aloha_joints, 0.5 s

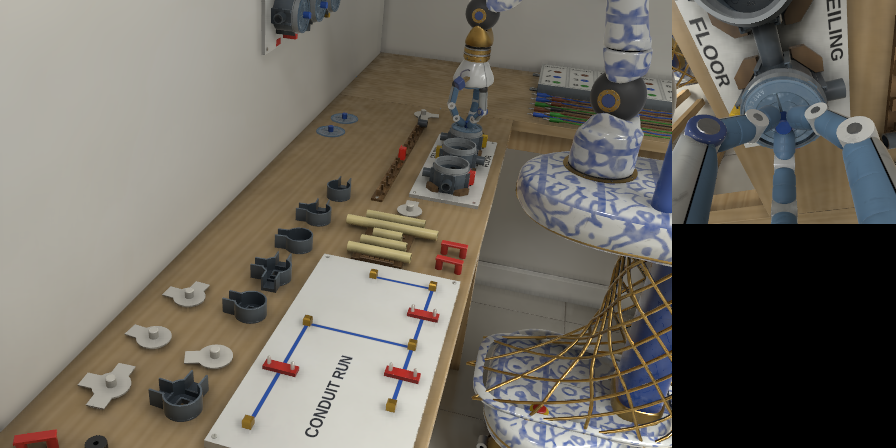R joints 24 4 16 131 -1 45 37, 367 -45 77, -1 0 -100, 72 -69 -1, 8, tips 0 -12 146, 9 6 146, -11 7 146. Torso joints 490. Base. Camera 241 1546 655, 23 -84 -49, -96 -29 5
[0.421, 0.075, 0.281, 2.292, -0.024, 0.786, 0.642, 0.05, 0.000, -0.012, 0.146, 0.009, 0.006, 0.146, -0.011, 0.007, 0.146, 0.490, 0.000, 0.000, 0.000]

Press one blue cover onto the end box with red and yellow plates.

[0.420, 0.074, 0.279, 2.298, -0.025, 0.782, 0.644, 0.13, 0.000, -0.018, 0.146, 0.016, 0.009, 0.146, -0.016, 0.010, 0.146, 0.490, 0.000, 0.000, 0.000]
